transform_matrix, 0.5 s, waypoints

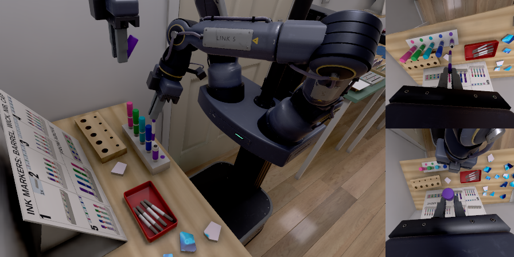R 552 -67 401, 0 1 -100, 7 100 1, 19. L 479 -41 228, 30 -10 -95, 33 94 0, 8. Base. Camera 760 401 631, -54 -54 -65, -77 62 12
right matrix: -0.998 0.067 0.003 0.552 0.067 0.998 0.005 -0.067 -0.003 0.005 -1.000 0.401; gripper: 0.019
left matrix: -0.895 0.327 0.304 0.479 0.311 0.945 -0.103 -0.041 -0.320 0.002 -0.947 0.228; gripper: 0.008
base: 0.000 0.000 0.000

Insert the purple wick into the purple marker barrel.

right matrix: -0.998 0.067 0.003 0.552 0.067 0.998 0.005 -0.068 -0.002 0.005 -1.000 0.400; gripper: 0.000
left matrix: -0.898 0.326 0.295 0.474 0.311 0.945 -0.098 -0.034 -0.311 0.004 -0.950 0.216; gripper: 0.000
base: 0.000 0.000 0.001
